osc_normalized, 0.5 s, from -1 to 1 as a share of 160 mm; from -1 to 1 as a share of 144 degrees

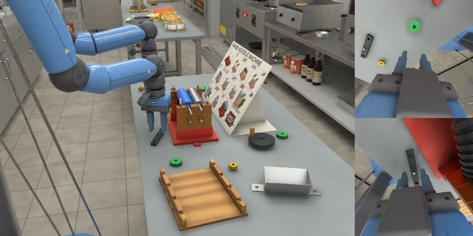R 449 -21 41, 0 0 -100, 80 -60 0, 35. L 517 234 103, 0 0 -100, -93 -38 0, 36. Base. Camera 103 -1089 600, 33 84 -42, 92 -38 -4

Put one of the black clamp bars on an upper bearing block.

[-0.001, -0.001, -0.080, 0.000, 0.000, 0.000, 1.00, 0.000, 0.000, 0.000, 0.000, 0.000, 0.000, 0.23, 0.000, 0.000, 0.000]
